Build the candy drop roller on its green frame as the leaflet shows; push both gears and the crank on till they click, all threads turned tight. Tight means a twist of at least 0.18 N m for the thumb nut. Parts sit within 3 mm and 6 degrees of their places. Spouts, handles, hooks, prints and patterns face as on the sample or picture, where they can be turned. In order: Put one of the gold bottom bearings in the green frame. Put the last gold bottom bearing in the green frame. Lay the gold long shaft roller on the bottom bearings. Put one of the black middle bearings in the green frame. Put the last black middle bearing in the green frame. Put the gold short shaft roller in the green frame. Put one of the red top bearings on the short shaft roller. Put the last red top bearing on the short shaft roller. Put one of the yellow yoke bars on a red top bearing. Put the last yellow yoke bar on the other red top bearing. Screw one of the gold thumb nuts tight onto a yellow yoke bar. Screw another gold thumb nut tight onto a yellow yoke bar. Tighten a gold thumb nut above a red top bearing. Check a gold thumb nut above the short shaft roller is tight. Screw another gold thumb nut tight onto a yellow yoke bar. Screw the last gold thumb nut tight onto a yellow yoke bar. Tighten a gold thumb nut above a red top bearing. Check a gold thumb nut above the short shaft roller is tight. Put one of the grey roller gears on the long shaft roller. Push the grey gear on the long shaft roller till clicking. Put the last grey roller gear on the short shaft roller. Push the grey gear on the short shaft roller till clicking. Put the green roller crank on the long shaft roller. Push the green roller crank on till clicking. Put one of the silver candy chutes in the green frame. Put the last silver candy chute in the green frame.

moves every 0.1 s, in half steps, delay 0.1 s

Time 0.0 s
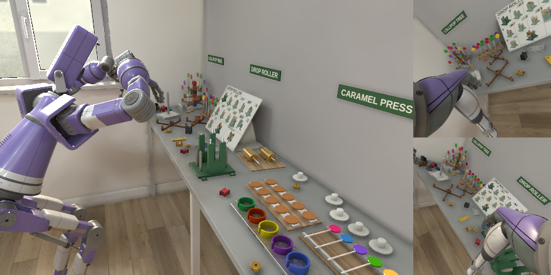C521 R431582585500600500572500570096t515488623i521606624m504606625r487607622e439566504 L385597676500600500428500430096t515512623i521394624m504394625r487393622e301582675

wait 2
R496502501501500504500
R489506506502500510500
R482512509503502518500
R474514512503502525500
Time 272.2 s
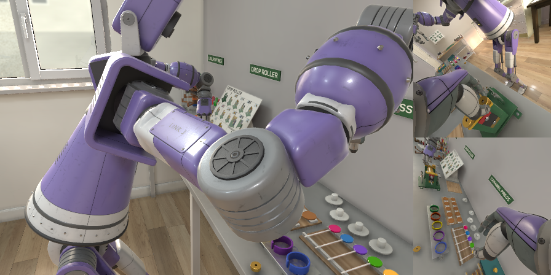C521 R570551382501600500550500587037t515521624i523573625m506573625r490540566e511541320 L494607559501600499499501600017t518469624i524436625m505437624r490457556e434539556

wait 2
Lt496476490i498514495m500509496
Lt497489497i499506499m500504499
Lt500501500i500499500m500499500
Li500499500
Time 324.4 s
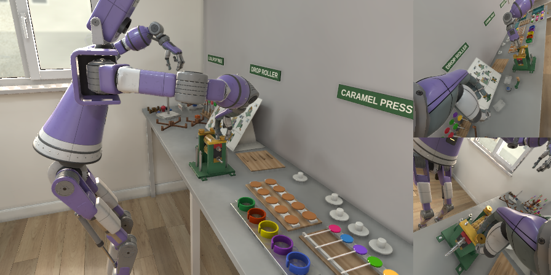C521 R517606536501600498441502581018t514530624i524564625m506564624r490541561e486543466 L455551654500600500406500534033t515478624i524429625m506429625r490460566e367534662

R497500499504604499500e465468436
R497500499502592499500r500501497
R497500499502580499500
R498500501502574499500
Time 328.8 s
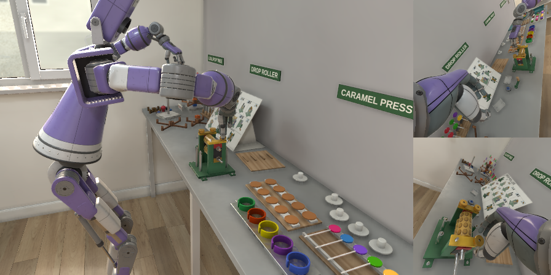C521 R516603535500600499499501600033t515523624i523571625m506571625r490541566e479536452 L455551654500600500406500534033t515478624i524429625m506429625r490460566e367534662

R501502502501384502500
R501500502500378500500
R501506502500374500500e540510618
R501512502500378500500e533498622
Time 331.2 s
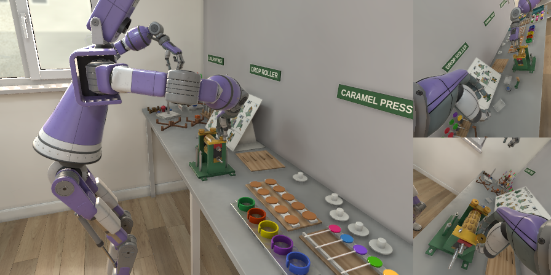C521 R516607536501600499483501598017t514531623i524564624m506564624r490542558e482541457 L455551654500600500406500534033t515478624i524429625m506429625r490460566e367534662

R500498500502568499500
R500498500503566501500e487472483
R501500502503564501500
R499500503500564500500
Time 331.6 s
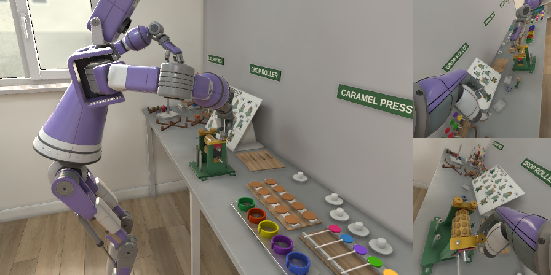C521 R516607536501600499529501596017t513531623i524564624m506564624r490543556e478536450 L455551654500600500406500534033t515478624i524429625m506429625r490460566e367534662

R498500501500566500500
R500500500500566500500t508529488m500486494r500501500
R503500501502566499500
R503498501501562497500t511529488i497486495
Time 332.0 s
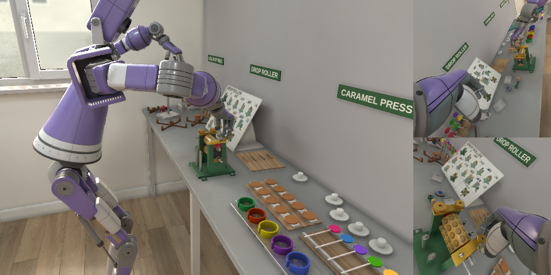C521 R516607536501600499568500573017t510532623i524563624m506565624r490543556e478534450 L455551654500600500406500534033t515478624i524429625m506429625r490460566e367534662

R502498499502550499500
R500500500500486500500
Rt512529487m499485493
hold
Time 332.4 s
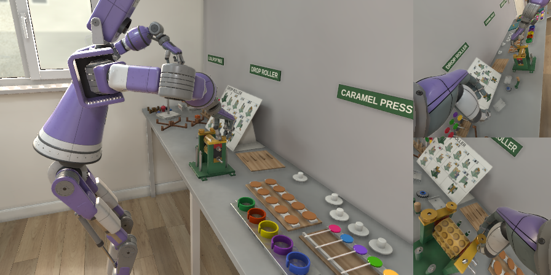C521 R516607536501600499576500565017t512531623i524563624m506565624r490543556e479536451 L455551654500600500406500534033t515478624i524429625m506429625r490460566e367534662

hold
hold
R500500500500510500500
R500500500500520500500
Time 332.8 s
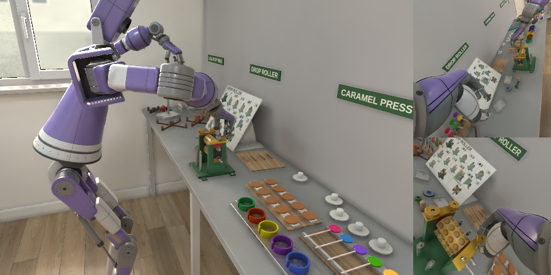C521 R516607536501600499575500566017t513532623i524564625m506564624r490543556e478536450 L455551654500600500406500534033t515478624i524429625m506429625r490460566e367534662

R499500503500526500500
R501500502500524500500t511529488i497485495m499485494e509496514
R500500500500516500500
hold
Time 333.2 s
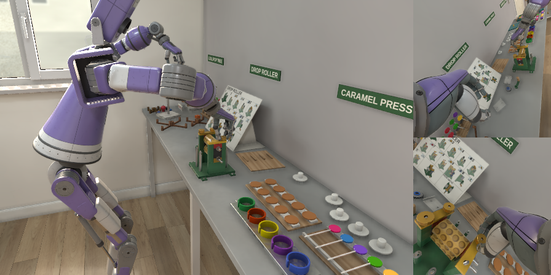C521 R516607536501600499585499553017t512531623i523563625m506565624r490543556e479537452 L455551654500600500406500534033t515478624i524429625m506429625r490460566e367534662

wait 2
Rt510523491i498488496m500489495
Rt503508498i499496499m500496499
Rt500499500i500501500m500501500
Rt500499500i500501500m500501500
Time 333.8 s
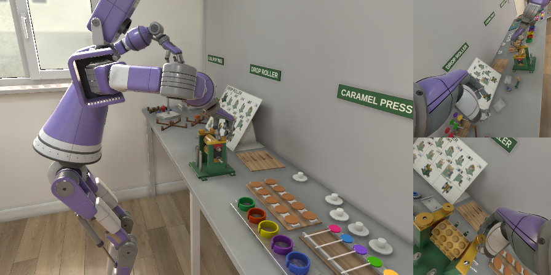C521 R516607536501600499585499552019t512531623i523564625m506565625r490543556e480536452 L455551654500600500406500534033t515478624i524429625m506429625r490460566e367535662

Rt501499500i500502500m500501500
Rt501498500i500502500m500502500
Rt501493500i500506500m500505500r500499501
Rt502493500i500507500m500506500r500498505
Ri500504500m500503500r500497507
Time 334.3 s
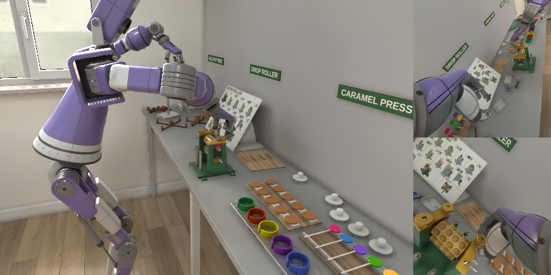C521 R516607536501600499585500552027t512527624i523568625m506569625r490543556e480536452 L455551654500600500406500534033t515478624i524429625m506429625r490460566e367535662

Rt502499500i500500501r500498506
Rt501500501r500499505
Rt501500501i500499500
hold
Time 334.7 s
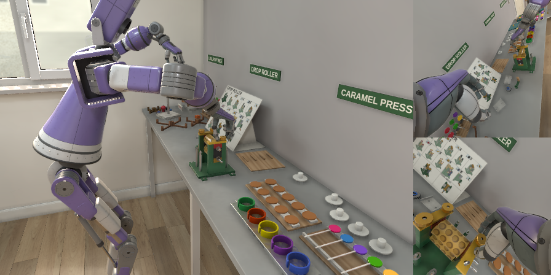C521 R516607536501600499585500552034t514522624i523572626m506572625r490540564e480536452 L455551654500600500406500534033t515478624i524429625m506429625r490460566e367535662

hold
R500496500 L497500499
R500482500 L483500494
R499464498 L465500485
R498446490501498502500 L438500476
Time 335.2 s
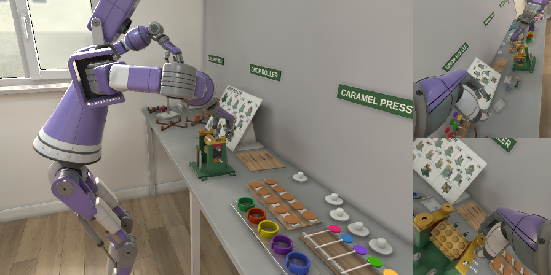C521 R516605536501600499585500552034t515522624i523571625m506572625r490540566e479536452 L454551653500600500406500534033t515478624i524429625m506429625r490460566e366535662

R500432477501494502500 L416500470
R499424451500486500500 L401500463
R497424430500480500500 L395500458
R498420420500476500500 L400500461
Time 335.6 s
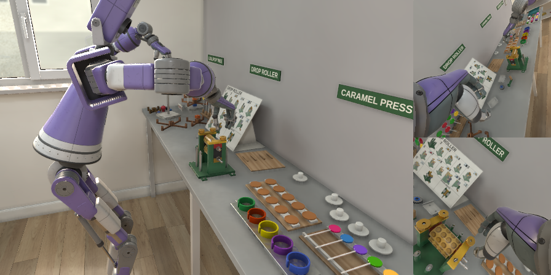C521 R516593531501600499583500556034t515522624i523571625m506572625r490540566e474532446 L438551648500600500406500534033t515478624i524429625m506429625r490460566e352539658

R498416415501474502500 L413500466e437532464
R499414413499472503500 L433500476
R499416413499472503500 L455498483
R499416413500474500500 L478500491
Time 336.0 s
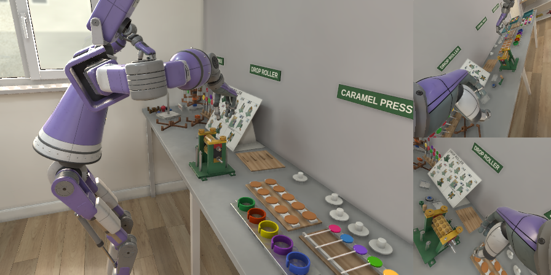C521 R515576514500600500572500570034t515522624i523571625m506572625r490540566e460532432 L421551641501600501406501534033t515478624i524429625m506429625r490460566e338545651

R498418415500474500500
R498424420499476503500
R499432430499478503500
R500450449498484501500
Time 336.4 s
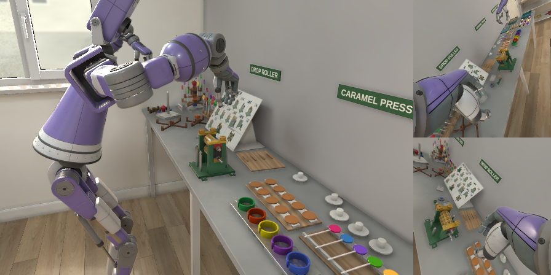C521 R514559497500600501558499582034t515522624i523571625m506572625r490540566e452534427 L418551640500600500406500534033t515478624i524429625m506429625r490460566e336546649

R500468466498490501500
R500482483
R500494494
hold
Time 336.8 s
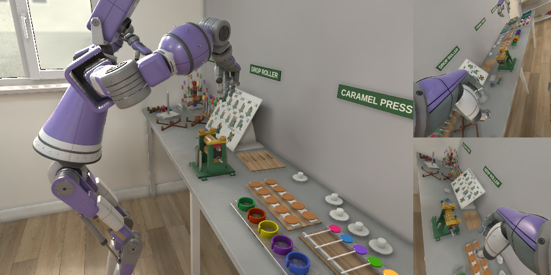C521 R514551489500600501551500586034t515522624i523571625m506572625r490540566e451533426 L418551640500600500406500534033t515478624i524429625m506429625r490460566e337546649

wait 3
B500501500
B500504500
B500507500
B500511500
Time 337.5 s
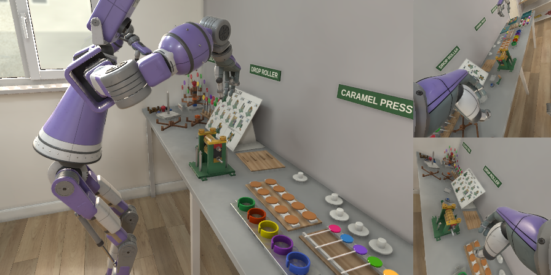C521 R514551489500600500551500586034t515522624i523571625m506572625r490540566e451533427 L418551640500600500406500534033t515478624i524429625m506429625r490460566e336546650

B500514500
B500516500
B500519500
B500521500
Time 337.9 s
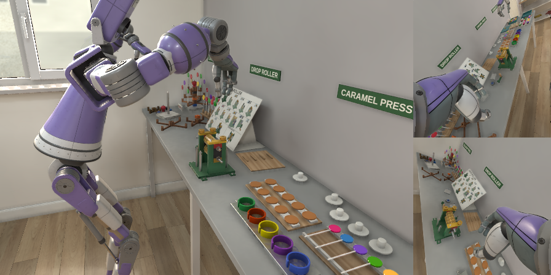C521 R512551494500600500551500586034t515522624i523571625m506572625r490540566e449533431 L416551645500600500406500534033t515478624i524429625m506429625r490460566e335546655

B499524501
B499527501
B500529500
B500531500
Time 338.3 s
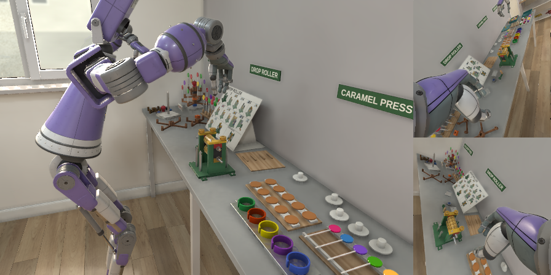C521 R509551503500600500551500586034t515522624i523571625m506572625r490540566e446533440 L412551654500600500406500534033t515478624i524429625m506429625r490460566e331546663

B500533500
B499535501
B499537500
B500538500
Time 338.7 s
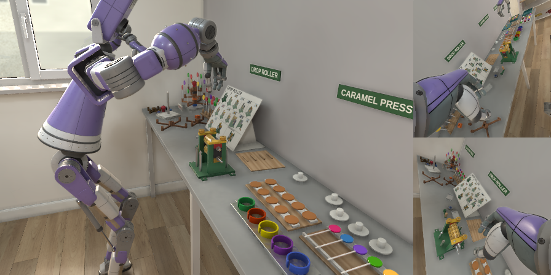C521 R504551516500600500551500586034t515522624i523571625m506572625r490540566e441533453 L408551667500600500406500534033t515478624i524429625m506429625r490460566e326546676

B500539500
B500540501
B499541501
B499541500
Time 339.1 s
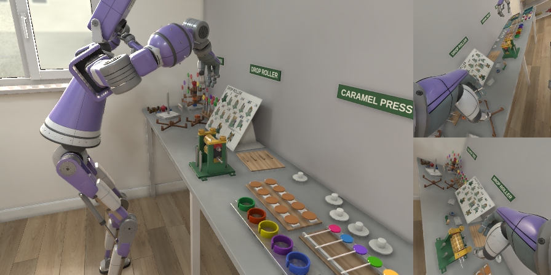C521 R499552531500600500551500586034t515522624i523571625m506572625r490540566e436533468 L402551682500600500406500534033t515478624i524429625m506429625r490460566e321546691

B499542500
B500542500
B500543501
B500542501
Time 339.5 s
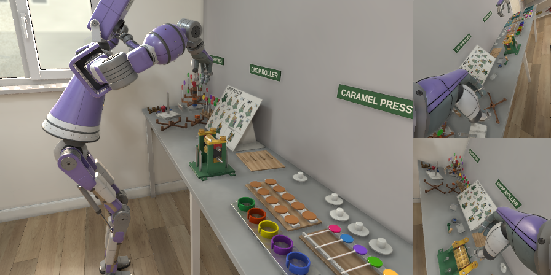C521 R492551547500600500551500586034t515522624i523571625m506572625r490540566e430533484 L396551698500600500406500534033t515478624i524429625m506429625r490460566e315546707

B499542500
B499541500
B500539500
B500539501
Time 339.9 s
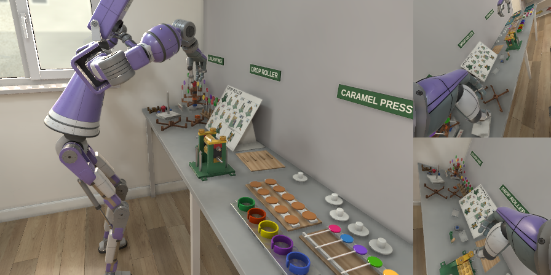C521 R486551564500600500551500586034t515522624i523571625m506572625r490540566e424533500 L389551714500600500406500533033t515478624i524429625m506429625r490460566e308546723

B500537500
B499537500
B499534500
B500532501
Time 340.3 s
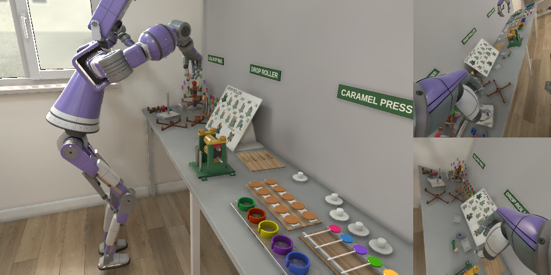C521 R481551578500600500551500586034t515522624i523571625m506572625r490540566e419533515 L384551729500600500406500533033t515478624i524429625m506429625r490460566e303546737

B500530501
B500528500
B500526500
B500523500
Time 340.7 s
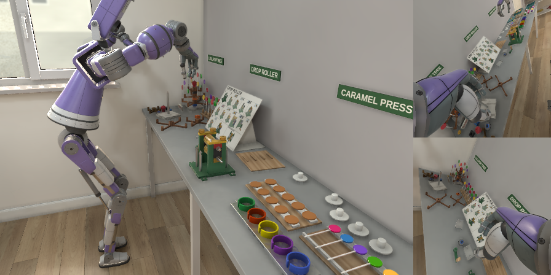C521 R477551590500600500550500586034t515522624i523571625m506572625r490540566e414533527 L380551740500600500406500533033t515478624i524429625m506429625r490460566e298546749

B499520500
B499517500
B500515500
B500512500
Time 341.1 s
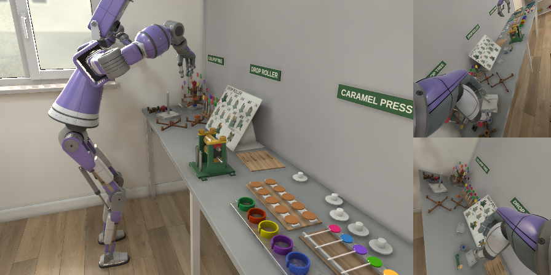C521 R474551598500600500550500586034t515522624i523571625m506572625r490540566e411533535 L376551748500600500406500533033t515478624i524429625m506429625r490460566e295546757

B500509500
B500506500
hold
hold
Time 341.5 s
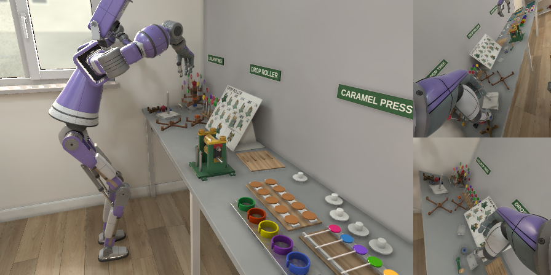C521 R472551602500600500550500586034t515522624i523571625m506572625r490540566e410533538 L375551752500600500406500533033t515478624i524429625m506429625r490460566e294546761

hold
Lt502499501i500497500m500499501
Lt522490500i501484501m500490503r500501504
Lt544469489i502462496m500468504r499496526
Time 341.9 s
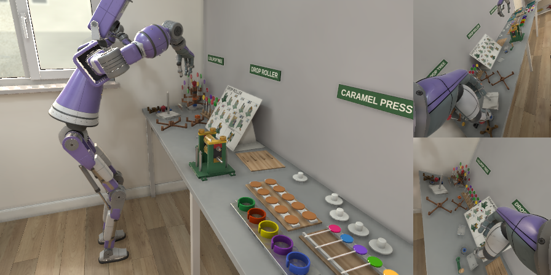C521 R472551602500600500550500586034t515522624i523571625m506572625r490540566e410533539 L375551752500600500406500533034t516478624i524428625m506429625r490460566e294546761

Lt548450472i502444481m499437490r496461552
Lt527440458i502449474m498438480r493408535
Lt498447459i501471481m498456475r494405504
Lt486467475i500490492
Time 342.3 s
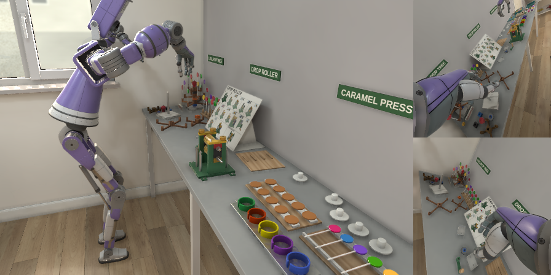C521 R472551602500600500550500586034t515522624i523571625m506572625r490540566e410533539 L375551752500600500406500533045t571429599i526371610m505368619r486419621e294546761

Lt490486489
Lt496502503i494516513m499512510r500502501
Lt496518512i491547526m499560521r502539518
Lt486533514i492575522m501597495r505584503
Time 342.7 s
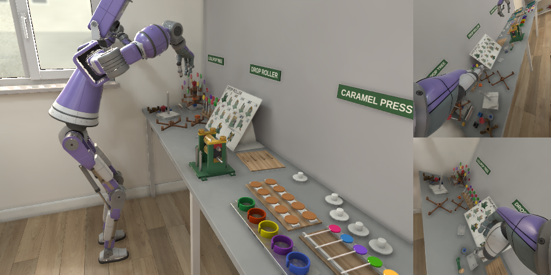C521 R472551602500600500550500586034t515522624i523571625m506572625r490540566e410533539 L375551752500600500406500533024t559398575i525365605m504352607r483361603e294546761

Lt474543505i497572508m502585460r506588466
Lt471539495i500544498m501543455r505555450
Lt479527495r502516465
Lt490512497m501502493
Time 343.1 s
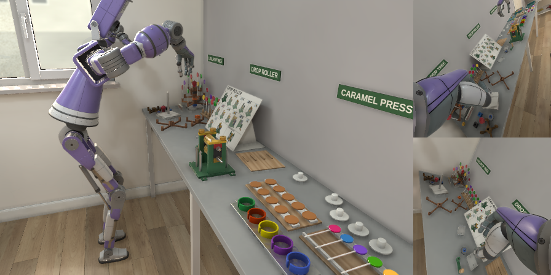C521 R472551602500600500550500586034t515522624i523571625m506572625r490540566e410533539 L375551752500600500406500533000t534442586i517446626m505455585r489459582e294546761

Lt495503497i500503499m501500494r500500494
L504504505500496500500t498502499i500503499
L512516515497488499500t498502499
L526530529493478498500t499501498
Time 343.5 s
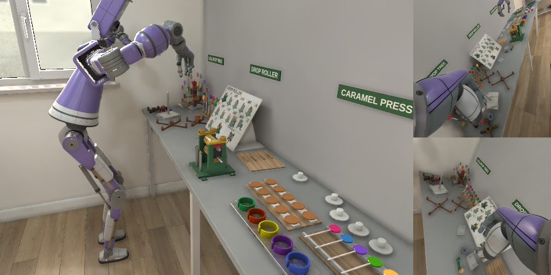C521 R472551602500600500550500586034t515522624i523571625m506572625r490540566e410533539 L375551752500600500405500533000t523455583i517451625m506456575r490460567e294546761

L540546545489466498500t499500498
L554560559488454496500t499499498
L562572569486446492500
L563576572486442490500e503498503
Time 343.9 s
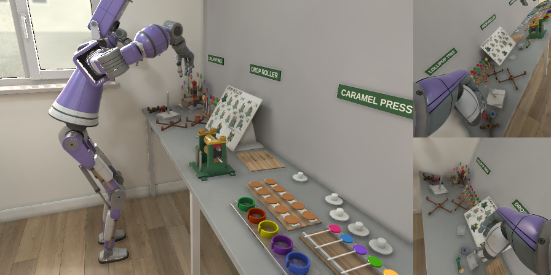C521 R472551602500600500550500586034t515522624i523571625m506572625r490540566e410533539 L383560760502600493401502511000t522456581i517453624m507456574r490460567e293545760

L563576572488442490500e510502509
L563576572489440487500
L565576572491440486500
L565578572491440486500
